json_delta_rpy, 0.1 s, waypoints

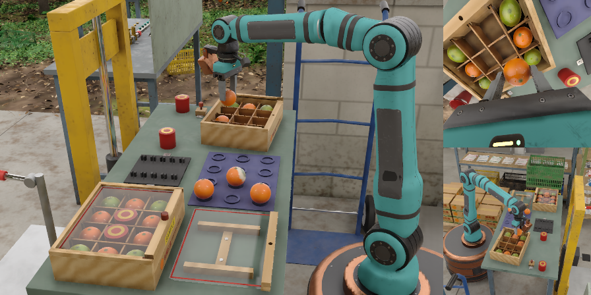R 641 -266 959, 0 1 -100, 32 95 1, 55. Base. Camera 225 1265 1570, 25 -85 -46, -96 -27 -2

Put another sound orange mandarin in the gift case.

{"arm": {"position": {"x": 20.6, "y": -69.0, "z": -10.7}, "rotation": {"roll": -0.3, "pitch": 0.2, "yaw": -0.8}, "grip": 0.47}, "base": {"forward": -0.2, "left": -0.4, "turn_left": 0.0}}
